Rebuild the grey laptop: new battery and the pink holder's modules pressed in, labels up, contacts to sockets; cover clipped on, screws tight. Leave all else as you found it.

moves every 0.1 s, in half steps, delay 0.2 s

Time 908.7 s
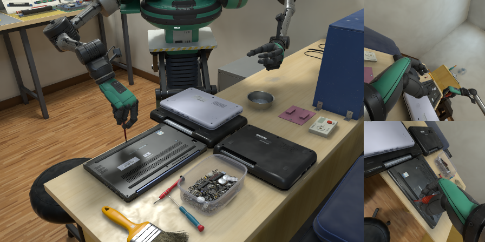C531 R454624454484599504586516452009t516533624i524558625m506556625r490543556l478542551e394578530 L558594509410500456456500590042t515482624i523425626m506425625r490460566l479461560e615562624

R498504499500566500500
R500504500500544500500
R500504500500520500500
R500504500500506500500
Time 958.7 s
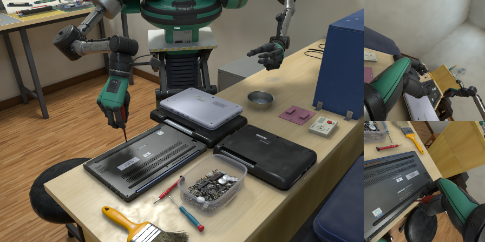C531 R453624454502598518460518410010t515532624i524558625m506556625r490543556l478542551e402586528 L558594509410500456456500590042t515482624i523425626m506425625r490460566l479461560e615562624

R499506502500530500500
hold
hold
R500496500
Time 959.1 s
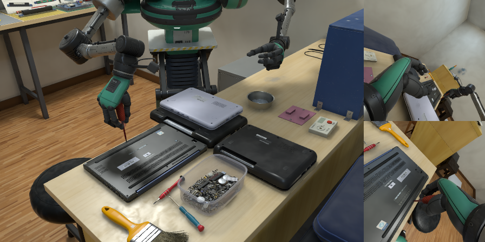C531 R453624454508598517436518425010t515532624i524558625m506556625r490543556l478542551e407589526 L558594509410500456456500590042t515482624i523425626m506425625r490460566l479461560e615562624

R500486500502492501500
R503486500502458501500
R504492498500418500500
R504498501500398500500e446470526
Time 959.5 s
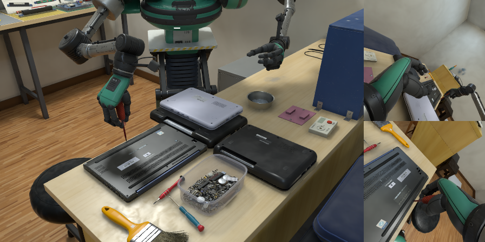C531 R453623454506598518440518422010t515532624i524558625m506556625r490543556l478542551e407588526 L558595508410500456456500590042t515482624i523425626m506425625r490460566l479461560e615562624

R504498501500394500500
R507498501498392499500
R507500501500392497500
R504500501500394497500
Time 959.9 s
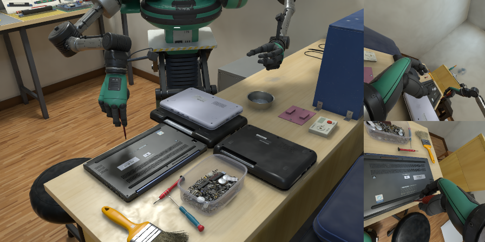C531 R454622454492598518507519402010t515532624i524558625m506556625r490543556l478542551e398583530 L558594509410500456456500590042t515482624i523425626m506425625r490460566l479461560e615562624

R503498503500394497500
R503498503500394497500
R503498503500394497500
R505500504501392498500
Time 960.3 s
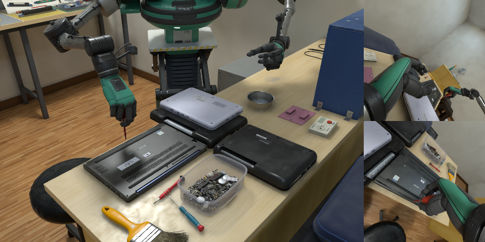C531 R454622454482598508574519435010t515532624i524558625m506556625r490543556l478542551e394579531 L558594508410500456456500590042t515482624i523425626m506425625r490460566l479461560e615562624

R503498503501392498500i498490496m500497498
R502498504501394498500
R500498503500394500500
R499500504500394500500
